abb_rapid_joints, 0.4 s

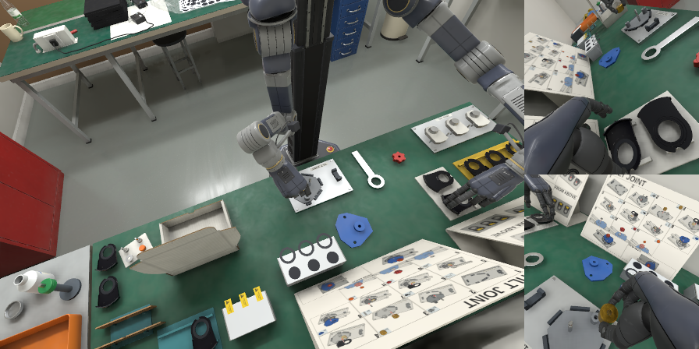R joints 13 14 23 112 34 -107 -26, 411 -266 102, -6 31 -95, 98 20 0, 15, tips 15 26 124, 15 67 125, 7 45 63, -10 43 56, -22 41 51. L joints 27 64 -60 38 91 -80 -85, 606 181 51, 1 -3 -100, -8 100 -3, 96, tips 15 11 123, 24 -105 125, 7 -106 125, -10 -40 66, -21 -39 60. Torso joints 582. Base. Camera 722 -434 778, -51 9 -85, 34 93 -11
T_ROB_R: MoveAbsJ [13.2,13.9,23.2,112.5,34.1,-106.7,-26.4], vmax, fine, tool0;
T_ROB_R: g_MoveTo 14.6;
T_ROB_R: Set_thumb [15.0,26.3,124.2];
T_ROB_R: Set_index [14.7,67.0,125.3];
T_ROB_R: Set_middle [6.7,44.8,63.0];
T_ROB_R: Set_ring [-10.2,43.3,55.8];
T_ROB_R: Set_little [-21.9,41.5,51.1];
T_ROB_L: MoveAbsJ [26.8,64.5,-60.5,37.9,90.6,-80.4,-84.9], vmax, fine, tool0;
T_ROB_L: g_MoveTo 96.0;
T_ROB_L: Set_thumb [14.7,11.1,123.3];
T_ROB_L: Set_index [23.6,-105.1,124.5];
T_ROB_L: Set_middle [6.6,-105.6,125.4];
T_ROB_L: Set_ring [-10.0,-40.0,66.0];
T_ROB_L: Set_little [-21.5,-39.2,59.8];
Set_torso [581.8];
Set_base [0.0,0.0,0.0];

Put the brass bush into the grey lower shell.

T_ROB_R: MoveAbsJ [17.8,16.7,17.1,108.9,40.1,-115.5,-36.3], vmax, fine, tool0;
T_ROB_R: g_MoveTo 0.2;
T_ROB_R: Set_thumb [16.9,41.0,120.8];
T_ROB_R: Set_index [16.5,54.0,121.6];
T_ROB_R: Set_middle [6.7,44.9,63.0];
T_ROB_R: Set_ring [-10.3,43.6,55.5];
T_ROB_R: Set_little [-21.4,41.0,50.9];
T_ROB_L: MoveAbsJ [26.9,64.5,-60.5,37.9,90.6,-80.4,-84.9], vmax, fine, tool0;
T_ROB_L: Set_thumb [14.7,11.3,123.6];
T_ROB_L: Set_index [23.6,-105.3,124.7];
T_ROB_L: Set_middle [6.8,-105.6,125.3];
T_ROB_L: Set_ring [-10.0,-39.9,65.5];
T_ROB_L: Set_little [-21.2,-39.2,59.9];
